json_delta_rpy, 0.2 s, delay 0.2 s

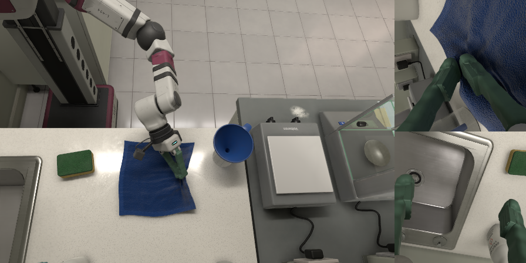R 525 52 255, 0 0 -100, 0 100 0, 100. L 541 545 44, 72 42 -56, -32 -51 -80, 2. Camera 717 487 796, -38 14 -92, 5 99 13

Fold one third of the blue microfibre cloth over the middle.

{"left": {"position": {"x": -0.3, "y": -19.0, "z": 2.1}, "rotation": {"roll": 0.6, "pitch": 0.2, "yaw": 0.0}, "grip": 0.00}}
